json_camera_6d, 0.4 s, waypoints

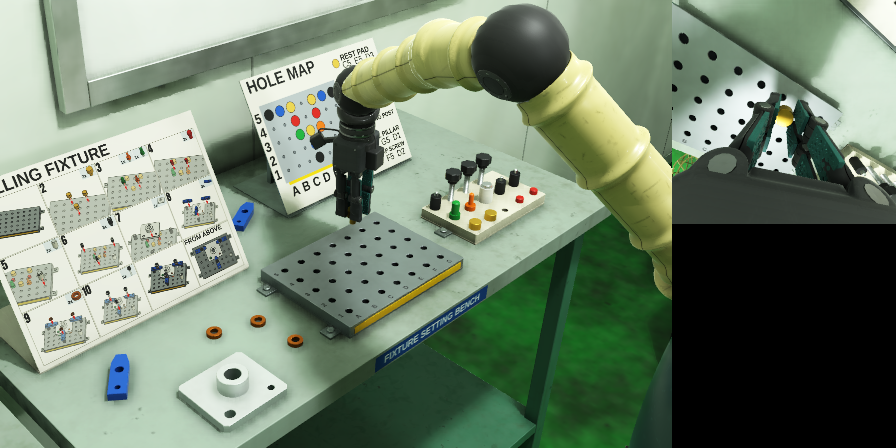R 32 -33 1612, -3 85 53, 50 -45 74, 20. Camera 913, 3 -85 -53
{"arm": {"position": [0.032, -0.033, 1.612], "rotation": [-0.865, -0.289, 0.410, 0.501, -0.445, 0.742], "gripper": 0.020}}

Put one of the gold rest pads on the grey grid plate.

{"arm": {"position": [0.022, -0.009, 1.624], "rotation": [-0.865, -0.294, 0.406, 0.500, -0.443, 0.744], "gripper": 0.000}}
